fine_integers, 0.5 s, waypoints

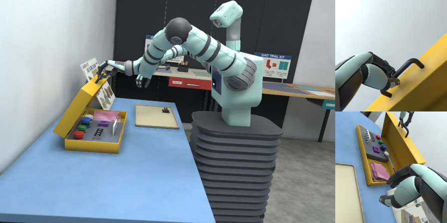R 456 -224 181, 11 9 -99, 75 65 15, 28, tips 12 19 104, 18 60 105, 4 60 105. L 642 73 267, 69 0 -72, -72 1 -69, 0, tips 13 -32 104, 18 -45 104, 4 -44 104. Base. Camera 452 1312 488, -9 -96 -28, -99 6 11
45553,-22441,18122,12785,27905,2029,2833,1245,1901,10424,1769,5983,10525,360,6004,10496,64181,7274,26695,-17665,17798,-7144,0,1301,-3208,10422,1788,-4475,10394,406,-4423,10416,0,0,0

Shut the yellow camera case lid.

45464,-22449,18167,12781,27897,2037,2850,1257,1876,10427,1772,5976,10522,363,6011,10493,63197,7265,26404,-17786,17860,-7138,0,1477,-5027,9663,1727,-3878,10137,393,-3829,10112,-1,-2,0
